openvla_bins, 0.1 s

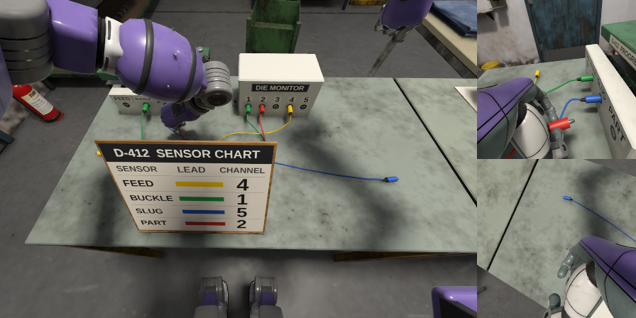R 316 -298 373, 31 -43 85, 13 90 41, 16, tips 17 25 106, 17 68 108, 6 43 74, -10 40 66. L -176 -117 565, -12 14 98, 95 -25 15, 3, tips 18 -34 106, 19 -58 108, 7 -45 62, -10 -43 55. Base. Head 0 59. Camera 487, 0 -51 -86

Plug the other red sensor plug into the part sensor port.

128 128 128 128 128 128 42 128 128 128 128 128 128 128 128 128 128 128 128 128 124 136 128 134 137 0 129 127 127 128 129 127 128 128 128 128 128 128 128 128 128 128 128
